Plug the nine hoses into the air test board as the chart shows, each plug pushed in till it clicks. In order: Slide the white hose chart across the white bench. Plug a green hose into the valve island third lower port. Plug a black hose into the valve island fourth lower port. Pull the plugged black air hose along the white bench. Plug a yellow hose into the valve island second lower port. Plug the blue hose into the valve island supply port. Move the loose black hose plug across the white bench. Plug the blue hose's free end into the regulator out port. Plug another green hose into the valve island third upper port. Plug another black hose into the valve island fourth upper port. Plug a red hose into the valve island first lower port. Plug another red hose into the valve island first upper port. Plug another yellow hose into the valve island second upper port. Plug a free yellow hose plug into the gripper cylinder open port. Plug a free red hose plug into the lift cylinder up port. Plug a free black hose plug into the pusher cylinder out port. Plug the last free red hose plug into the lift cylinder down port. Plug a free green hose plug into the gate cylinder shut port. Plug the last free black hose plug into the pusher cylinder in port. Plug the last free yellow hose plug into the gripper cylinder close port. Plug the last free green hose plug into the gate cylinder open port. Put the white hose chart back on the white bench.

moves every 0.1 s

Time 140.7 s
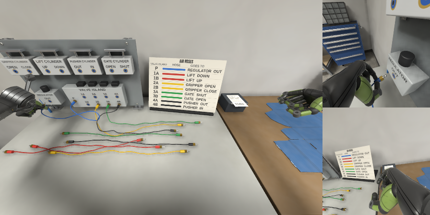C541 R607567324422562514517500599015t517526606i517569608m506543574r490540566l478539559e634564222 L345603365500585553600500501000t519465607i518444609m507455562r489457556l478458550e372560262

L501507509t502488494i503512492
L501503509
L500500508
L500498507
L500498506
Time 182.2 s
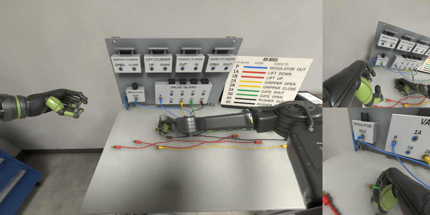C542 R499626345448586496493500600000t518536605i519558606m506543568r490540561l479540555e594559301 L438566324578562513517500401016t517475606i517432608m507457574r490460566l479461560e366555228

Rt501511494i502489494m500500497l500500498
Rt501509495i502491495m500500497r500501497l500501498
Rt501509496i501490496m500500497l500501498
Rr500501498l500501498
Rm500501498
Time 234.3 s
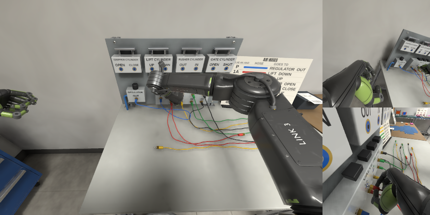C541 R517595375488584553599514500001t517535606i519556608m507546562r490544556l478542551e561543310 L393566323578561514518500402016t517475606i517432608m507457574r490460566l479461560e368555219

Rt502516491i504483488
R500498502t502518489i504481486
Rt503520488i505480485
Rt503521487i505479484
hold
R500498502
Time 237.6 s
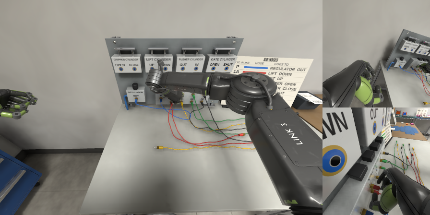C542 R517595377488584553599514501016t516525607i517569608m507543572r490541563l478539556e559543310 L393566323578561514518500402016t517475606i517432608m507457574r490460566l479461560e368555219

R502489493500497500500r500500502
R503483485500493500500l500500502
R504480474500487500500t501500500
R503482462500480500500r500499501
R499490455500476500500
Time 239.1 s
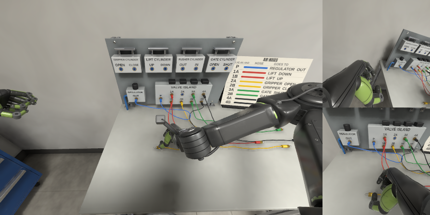C541 R503610317447585505529512595015t517525607i517568608m507543574r490540566l478539560e593546301 L393566323578561514518500402016t517475606i517432608m507457574r490460566l479461560e368555219

R500525496500478500500
R501518501500484500500
R502509501
hold
R501499500
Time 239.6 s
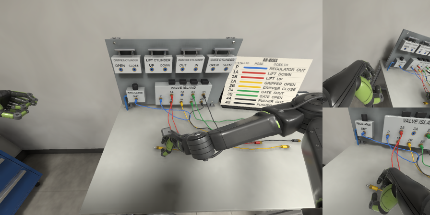C542 R502618315447584492505512599015t517525607i517568608m507543574r490540566l478539560e599551298 L393567323578561514518500402016t517475606i517432608m507457574r490460566l479461560e368555219

hold
hold
hold
R500501501
R499502502
R499503502
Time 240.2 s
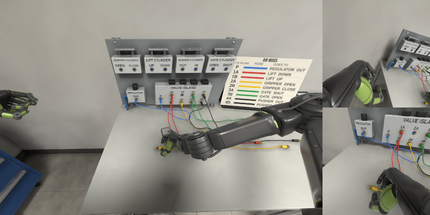C541 R502619316447584492506513599015t517525607i517568608m507543574r490540566l478539560e598551299 L393567323578561514518500402016t517475606i517432608m507457574r490460566l479461560e368555219

R500503503501500500500
R500503503501501500500
R499503502
R499503502
R500503502
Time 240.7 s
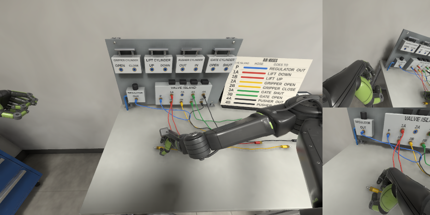C542 R501621318447584493507512599015t517525607i517568608m507543574r490540566l478539560e597553300 L393567323578561514518500402016t517475606i517432608m507457574r490460566l479461560e368555219

R500504501
R501504500
R501504500
R501504500
R501504499
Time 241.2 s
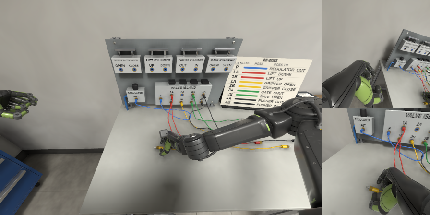C542 R501624318447584493507512599015t517525607i517568608m507543574r490540566l478539560e597555300 L393567323578561514518500402016t517475606i517432608m507457574r490460566l479461560e368555219

R501504499
R501504499
R500504499
R501505499
R501505499
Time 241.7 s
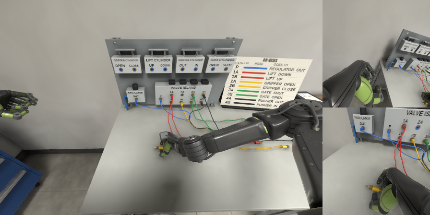C541 R501626318447584494507511599015t517525607i518567607m507543574r490540566l478539560e596557300 L393567323578561514518500402016t517475606i517432608m507457574r490460566l479461560e368555219

R501499499
Ri499502502
hold
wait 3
R501501499t500505500i500495500
R501502499499499499500
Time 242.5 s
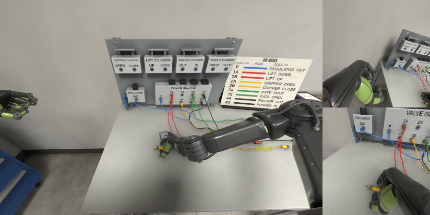C541 R501626318447584494507511599014t517526607i517567608m507543574r490540566l478539560e596557300 L393567323578561514518500402016t517475606i517432608m507457574r490460566l479461560e368555219

hold
Rt500501499i500499500
Rt500508496i501493497m500500498r500501498l500500498
Rt502515493i503486493m500500497r500500497l501500497
Rt502516492i503485492m500500497r500500497
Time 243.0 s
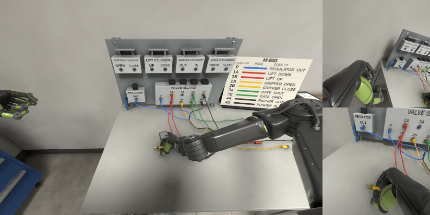C541 R501626318448585493506512599001t518535604i519559605m507543572r490540564l478539558e596556300 L393567323578561514518500402016t517475606i517432608m507457574r490460566l479461560e368555219

Rt500496503i499505503m500500502r500500502l500500501
Rt499498501i499500501l500500502
Rt500507496i501491496m500501500r500501500l500501500
Rt502518490i503482490m500500497r500500497l501500497
Rt503520488i504482488r500500497l501500497
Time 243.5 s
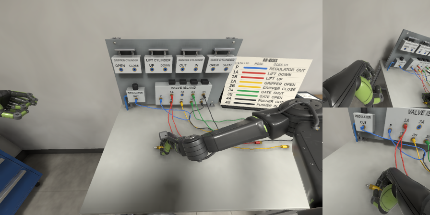C541 R501626318448585493506512599000t518535605i519558606m507544572r490541564l479540558e596556300 L393567323578561514518500402016t517475606i517432608m507457574r490460566l479461560e368555219

Rt503521488i504480488m500500497r500500497l501500498
Rt503521487i504480487m500500497r500500497l500500498
Rm500500497l500500498
Rm500500497r500501497l500500498
hold
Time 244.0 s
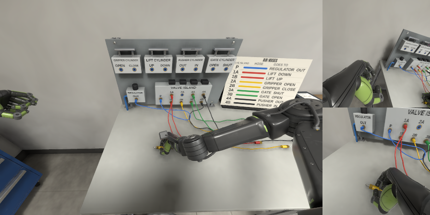C541 R501626318448585493506512599000t518536606i518557607m507544567r490541559l479540554e596556300 L393567323578561514518500402016t517475606i517432608m507457574r490460566l479461560e368555219

Ri505480486m500500497r500501497l500501498
hold
R501499499
R501495499500501501500i505480485m500501498r500501499l500501499
R501487499500503501500
R501477500500507501500
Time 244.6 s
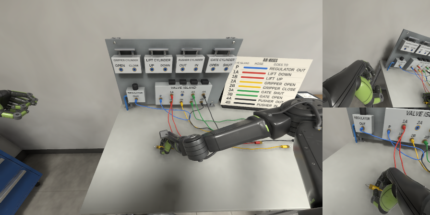C542 R501624318447585494508513599000t518536606i518557608m507544563r490542556l478541552e597555300 L393567323578561514518500402016t517475606i517432608m507457574r490460566l479461560e368555219

R503467502500513500500r499501499
R507460506499518500500e492474502
R514460515499522501500e496473499
R521464524500525501500
R528470532500526500500
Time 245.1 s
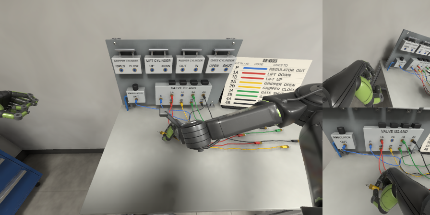C541 R507606325447584512542513590000t518536606i518557608m507545563r490543556l478541551e596544300 L393568323578561514518500402016t517475606i517432608m507457574r490460566l479461560e368555219

R531473537500525500500
R532474539500525500500
R532475539500526500500
R531476538500526500500
R529479537500526501500e492489501
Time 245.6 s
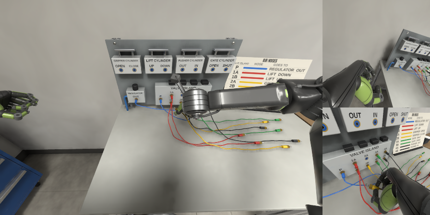C542 R524592347459584535579514560000t518536606i518557608m507545563r489543556l478541551e596538297 L393567323578561514518500402016t517475606i517432608m507457574r490460566l479461560e368555219

R523487534500525501500
R516496530500525500500
R508507526500525500500
R502515522501525500500
R499516518501522500500
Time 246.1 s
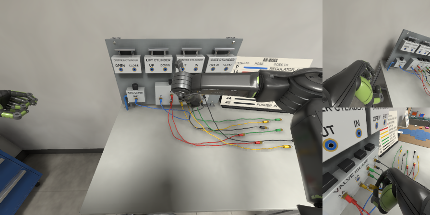C542 R532592364479584549598515517000t518536606i518557608m507545563r489543556l478541551e584538304 L393567323578561514518500402016t517475606i517432608m507457574r490460566l479461560e368555219

R499513514500517500500
R501507507500510500500
hold
hold
hold
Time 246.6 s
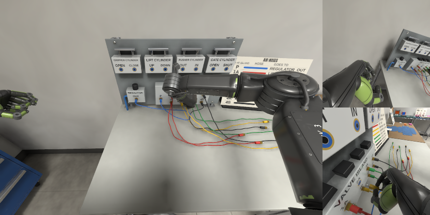C542 R532595368488584552599514500000t518536606i518557608m507545563r489543556l478541551e577541307 L393567323578561514518500402016t517475606i517432608m507457574r490460566l479461560e368555218

hold
hold
R500499502
R500500504
R501500505
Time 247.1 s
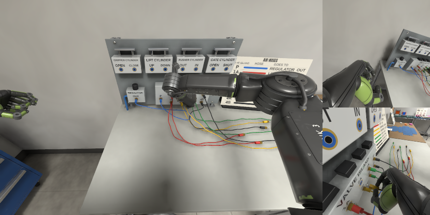C542 R532596370488584552599514500000t518536606i518557608m507545563r489543556l478541551e576541307 L393567323578561514518500402016t517475606i517432608m507457574r490460566l479461560e368555219

R501500505
R501500506
R501499506
R501498506
R501498506
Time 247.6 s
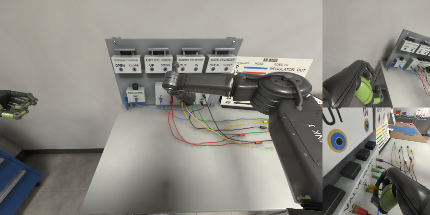C542 R532596373488584552599514500000t518536606i518557608m507545563r489543556l478541551e575542307 L393567323578561514518500402016t517475606i517432608m507457574r490460566l479461560e368555219

R501499504
R501499502
R501497502
R501497502
R501497503
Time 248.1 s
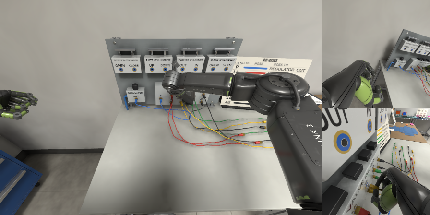C541 R532596375488585552599514500000t518536606i518557608m507545563r489543556l478541551e574542308 L393567323578561514518500402016t517475606i517432608m507457574r490460566l479461560e368555219

R501497503
R501497503
hold
R501497502501500500500
hold
Rt503520487i505479483
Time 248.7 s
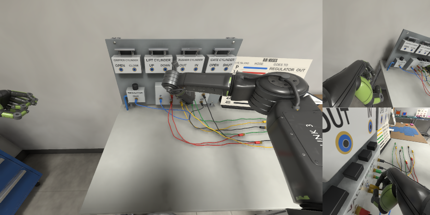C541 R532596375488584552599514500000t518536606i518557608m507545563r489543556l478541551e573542308 L393567323578561514518500402016t517475606i517432608m507457574r490460566l479461560e368555219

hold
hold
R500498505
R499497508
R498497509
R498497510
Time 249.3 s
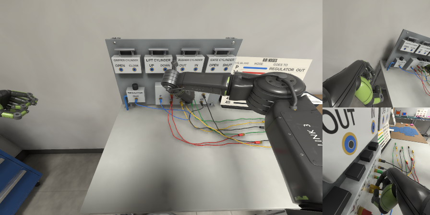C541 R531595377488585552599514500000t516536605i518558608m507545563r489543556l478541551e572542309 L393567323578561514518500402016t517475606i517432608m507457574r490460566l479461560e368555219

R498497511
R497497513t505520487i505480486
hold
hold
R498498507
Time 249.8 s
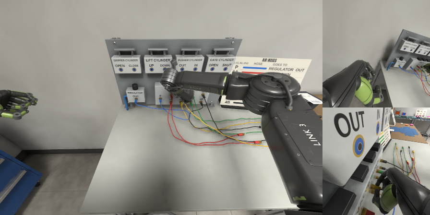C541 R531595379488585552599514500000t515537605i518558608m507545563r489543556l478541551e570543309 L392567323578561514518500402016t517475606i517432608m507457574r490460566l479461560e367555220

hold
hold
R499498504
R500498501
R501499499
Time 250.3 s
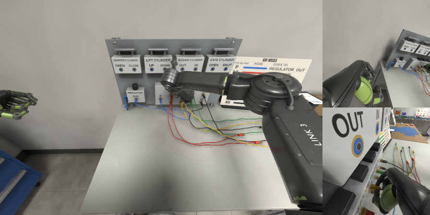C541 R531595379488584553599514500000t515537605i518558608m507545563r489543556l478541551e571542309 L392567323578561514518500402016t517475606i517432608m507457574r490460566l479461560e367555219

R502499497
R502499497
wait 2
R501498498
Rt503516490i504484489
Rt501506497i501494497
